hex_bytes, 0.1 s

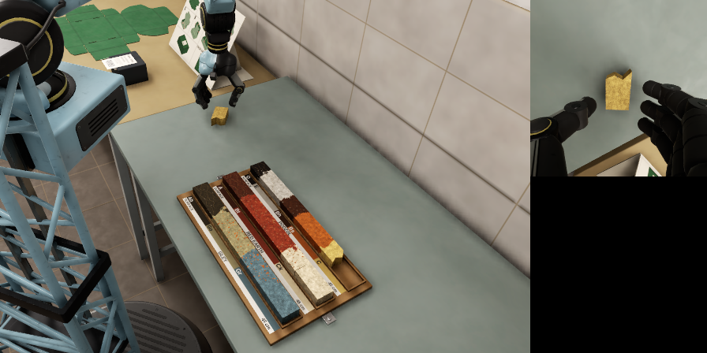R -116 808 1216, -1 100 0, -99 -1 13, 62, tips 0 -44 176, 30 41 178, 0 42 178, -30 42 178. Base. Camera 889, 3 69 73, 100 -4 0

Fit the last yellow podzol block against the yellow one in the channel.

7FF7FE89B8008008009DE80082E8008007D67FF8007D57FF8007E67FF800800800
